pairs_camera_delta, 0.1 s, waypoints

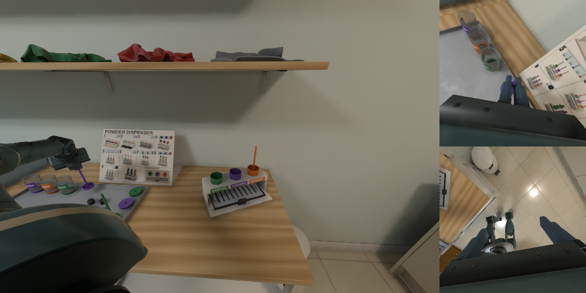R 422 16 92, 0 89 45, 83 25 -50, 110. L -659 94 679, -44 46 77, 72 -33 61, 7. Base. Head 34 27. Camera 552, 0 -89 -45

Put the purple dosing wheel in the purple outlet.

R: position x=+0 y=+0 z=+0 | L: position x=+63 y=-22 z=+3 rotation rx=+0.0 ry=+6.5 rz=+3.8 grip=-3 | base forward=-1 left=+1 turn_left=+0.0 | head pan=-0.3 tilt=+0.0
